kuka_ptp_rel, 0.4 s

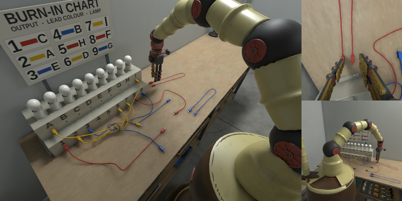R joints 42 50 22 55 0 52 -97, 593 -513 76, 1 0 -100, -81 59 -1, 44. Torso joints 221. Base. Camera 279 290 688, 28 -66 -70, -91 -41 2

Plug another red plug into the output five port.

PTP_REL {A1 -0.08, A2 0.26, A3 0.15, A4 -0.02, A5 -0.01, A6 -0.31, A7 0.08}
GRIP(21.7)
